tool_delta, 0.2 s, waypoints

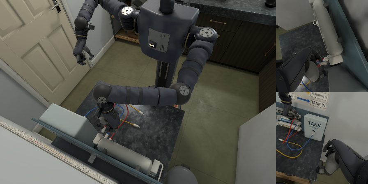R -326 627 644, 31 91 -28, -51 -9 -85, 20, tips 16 22 106, 17 71 108, 6 44 74, -10 40 66, -21 39 59. L -186 659 238, -60 79 -11, -79 -57 24, 2, tips 17 -34 106, 18 -57 108, 7 -45 63, -10 -44 56, -22 -42 51. Base. Camera 855, -3 83 56, 100 4 0

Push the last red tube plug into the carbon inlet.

R500502501500500500501t499499500i500500500m500500499r500500500l501500499 L503499502500500500498t504475483i506525479m500500500r500500500l500500500 B500500501
